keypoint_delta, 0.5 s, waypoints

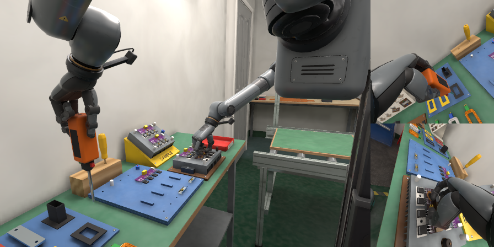R 73 370 914, 0 100 -1, -84 -1 -54, 8, tips 17 29 108, 25 64 109, 6 43 75, -13 40 66. L -235 125 468, 3 100 0, 89 -3 -45, 35, tips 15 -21 123, 26 -71 124, 6 -73 124, -14 -43 57. Base. Camera 414, -1 24 97, 100 2 0

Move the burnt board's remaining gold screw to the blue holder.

R499500502505500502497500498t500500500i500499500m500500500r500500500 L500499499488500506513500494t509449475i498528490m500527489r500500500 B500500500
